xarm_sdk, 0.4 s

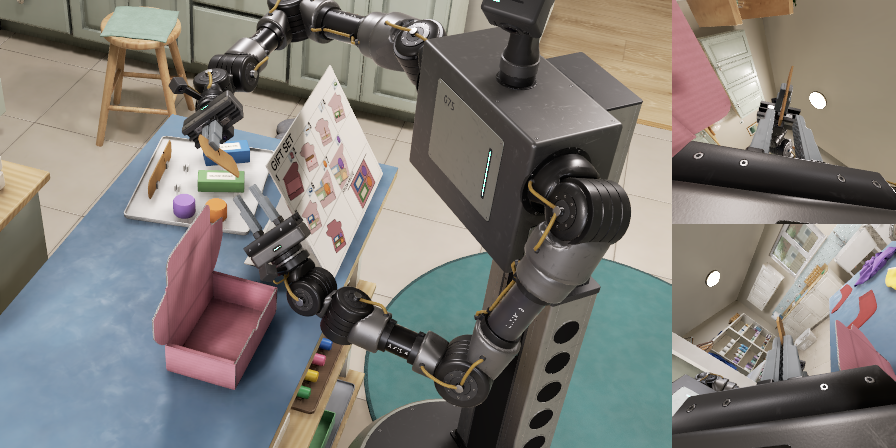R 531 -234 362, 35 93 8, 74 -23 -63, 2. L 488 -163 285, 35 -69 63, -74 21 64, 26. Base. Camera 1001 1154 1365, -37 -69 -62, -91 42 7
right.set_servo_cartesian([531.4, -233.7, 362.1, -82.8, -50.7, -26.3])
right.set_gripper_position(14)
left.set_servo_cartesian([487.8, -163.4, 285.5, 45.3, -25.7, 50.1])
left.set_gripper_position(200)
base.move(0.0, 0.0, 0.0)

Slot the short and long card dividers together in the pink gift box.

right.set_servo_cartesian([531.4, -232.9, 362.3, -82.8, -50.7, -26.2])
right.set_gripper_position(3)
left.set_servo_cartesian([485.2, -174.8, 283.7, 43.6, -24.3, 51.3])
